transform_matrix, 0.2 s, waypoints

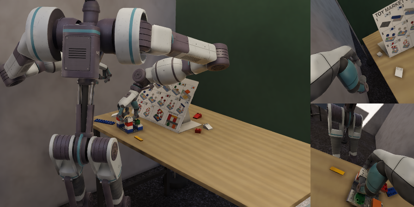R 355 -87 66, -10 -8 -99, -68 73 1, 13, tips 25 34 133, 26 80 135, 9 56 79. L 703 163 172, -10 -7 -99, -77 63 3, 24, tips 24 -27 133, 25 -88 135, 9 -55 92. Base. Camera -1552 -538 826, 94 15 -32, 16 -99 0
right matrix: -0.728 -0.679 -0.096 0.355 -0.674 0.734 -0.081 -0.087 0.126 0.006 -0.992 0.066; gripper: 0.013; thumb: 0.025 0.034 0.133; index: 0.026 0.080 0.135; middle: 0.009 0.056 0.079
left matrix: -0.627 -0.773 -0.101 0.703 -0.770 0.634 -0.073 0.163 0.121 0.032 -0.992 0.172; gripper: 0.024; thumb: 0.024 -0.027 0.133; index: 0.025 -0.088 0.135; middle: 0.009 -0.055 0.092
base: 0.000 0.000 0.000

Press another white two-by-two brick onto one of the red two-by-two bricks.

right matrix: -0.729 -0.678 -0.094 0.355 -0.673 0.735 -0.084 -0.087 0.125 0.002 -0.992 0.066; gripper: 0.000; thumb: 0.025 0.037 0.132; index: 0.026 0.077 0.134
left matrix: -0.633 -0.768 -0.100 0.703 -0.765 0.640 -0.072 0.163 0.119 0.031 -0.992 0.171; thumb: 0.024 -0.028 0.134; index: 0.025 -0.089 0.135
